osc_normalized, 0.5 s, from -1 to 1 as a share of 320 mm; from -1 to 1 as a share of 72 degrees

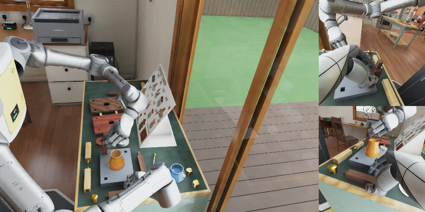R 528 -235 25, -48 13 -87, -1 99 16, 31, tips 15 28 134, 25 75 135, 7 75 135, -11 43 71. L 450 -18 110, -72 -2 -69, -4 100 1, 18, tips 16 -32 134, 26 -66 135, 9 -66 135, -11 -46 60. Base. Camera 452 -827 866, 22 79 -57, 97 -21 9

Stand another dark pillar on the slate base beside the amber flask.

[0.001, -0.001, -0.003, -0.002, -0.003, -0.003, 0.52, 0.004, 0.013, 0.003, 0.000, -0.017, 0.000, 0.000, -0.015, 0.002, 0.000, 0.000, 0.000, 0.000, 0.000, 0.000, 0.000, 0.000, 0.000, 0.92, -0.011, 0.091, 0.039, 0.008, -0.041, 0.014, 0.008, -0.053, 0.028, 0.000, 0.000, 0.000, 0.000, 0.000, 0.000]
